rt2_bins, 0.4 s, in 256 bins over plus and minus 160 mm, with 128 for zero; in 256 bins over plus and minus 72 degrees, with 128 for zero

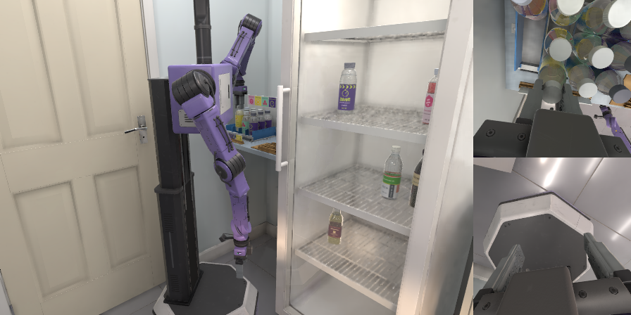R 199 -90 469, 0 0 -100, 0 -100 0, 94. L 83 592 1083, 0 0 -100, 77 -63 0, 29. Base. Camera 395 -1203 1341, -18 94 -30, 98 18 -2

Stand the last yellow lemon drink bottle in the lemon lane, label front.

0 128 128 128 128 128 128 0 129 128 110 128 128 128 255 128 128 128
